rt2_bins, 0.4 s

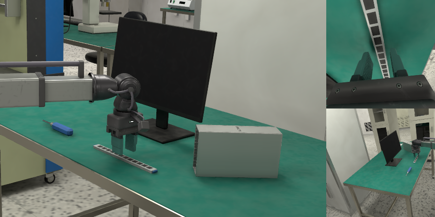R 658 -140 37, 0 0 -100, -98 -19 0, 39. Base. Camera -75 -1392 552, 55 80 -26, 83 -55 5

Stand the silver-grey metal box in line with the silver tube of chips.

0 128 128 160 128 128 128 148 128 128 128
